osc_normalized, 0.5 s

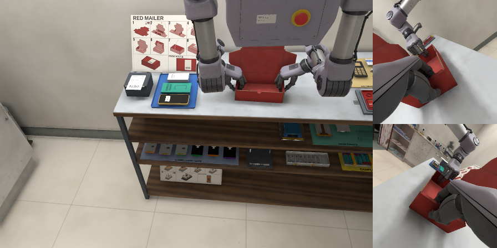R 296 -120 43, 2 19 -98, 6 98 19, 3, tips 15 36 125, 21 54 125, 5 54 124, -12 43 55, -28 40 51. L 307 93 36, 2 -19 -98, 6 98 -19, 10, tips 13 -34 123, 21 -58 124, 5 -59 123, -12 -43 53, -28 -41 51. Base. Camera -861 134 987, 69 14 -71, 10 -99 -9

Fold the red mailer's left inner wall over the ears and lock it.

[0.000, 0.000, 0.000, 0.000, 0.000, 0.000, 1.00, 0.000, 0.000, 0.000, 0.000, 0.000, 0.000, 0.000, 0.000, 0.000, 0.000, 0.000, 0.000, 0.000, 0.000, 0.000, 0.044, 0.014, 0.084, 0.000, 0.000, 0.000, 1.00, -0.002, -0.006, -0.007, 0.000, 0.000, 0.000, 0.000, 0.000, 0.000, 0.000, -0.007, 0.011, 0.000, 0.000, 0.000, 0.000, 0.000, 0.000]
